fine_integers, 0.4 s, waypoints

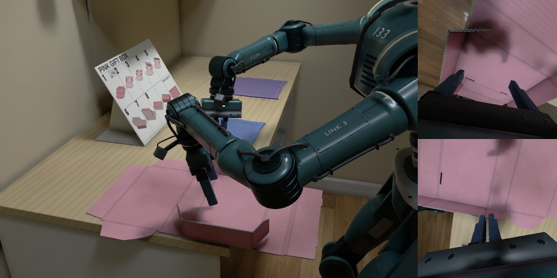R 496 -53 907, 0 21 -98, 92 39 9, 7. L 457 166 895, -28 -7 -96, 25 -97 0, 100. Base. Camera 221 987 1441, 25 -86 -44, -96 -27 -2
49608,-5319,90720,-16581,-25174,-2730,746,45667,16565,89480,30491,3955,-4482,9980,0,0,0

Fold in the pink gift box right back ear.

51358,-7859,89752,-19242,-22678,-2866,873,44439,15216,87524,30955,1087,-4863,10697,-2,2,1
